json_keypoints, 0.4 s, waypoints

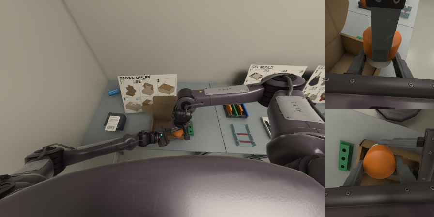R 346 -113 167, 0 0 -100, -24 97 0, 60. L 341 -101 128, 20 -90 -40, -98 -21 -1, 51. Base. Camera 124 -6 791, 53 -4 -85, -8 -100 0
{"right": {"points": [346.7, -112.5, 287.0, 355.9, -151.6, 167.1, 336.5, -74.2, 166.9]}, "left": {"points": [317.1, 6.2, 175.6, 305.9, -108.8, 127.4, 375.7, -93.7, 128.1]}, "base": [0.0, 0.0, 0.000]}

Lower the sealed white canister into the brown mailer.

{"right": {"points": [345.9, -112.2, 287.4, 354.2, -146.7, 167.5, 337.0, -78.6, 167.3]}, "left": {"points": [317.2, 6.0, 176.0, 297.4, -110.9, 127.8, 384.6, -91.9, 128.5]}, "base": [0.2, -0.5, 0.000]}
